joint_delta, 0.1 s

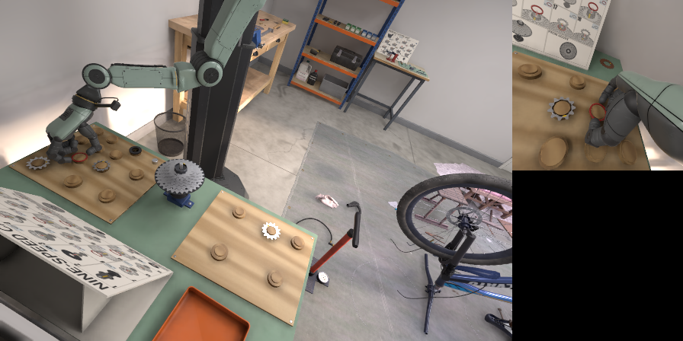R joints 87 15 76 27 -60 -27, 218 -567 6, 19 7 -98, 44 -90 2, 25, tips 22 25 129, 22 87 130, 8 52 90, -13 49 80. Torso joints 754. Base. Camera 900 -448 637, -56 48 -68, 43 87 26

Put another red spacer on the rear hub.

R500500500500502500499t500502500i500499500m500500500r500500500 B500500500
